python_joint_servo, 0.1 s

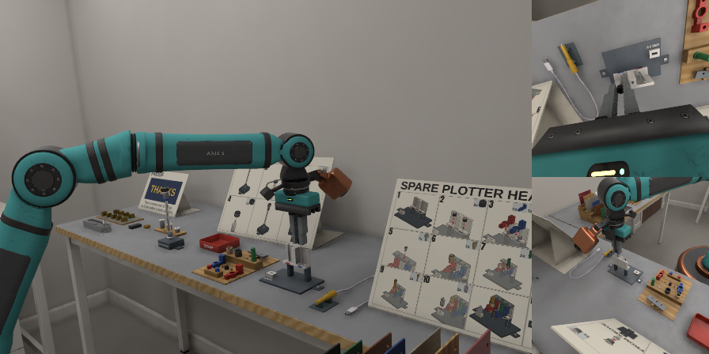R joints 12 22 73 0 84 -28, 862 -167 121, 0 0 -100, -29 96 0, 12. Camera 286 -1141 491, 45 88 -18, 88 -46 -8
arm.servo_j([0.205, 0.382, 1.281, -0.001, 1.471, -0.497])
arm.gripper.move(0.012)

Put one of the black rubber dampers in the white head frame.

arm.servo_j([0.204, 0.384, 1.285, -0.001, 1.464, -0.497])
arm.gripper.move(0.000)
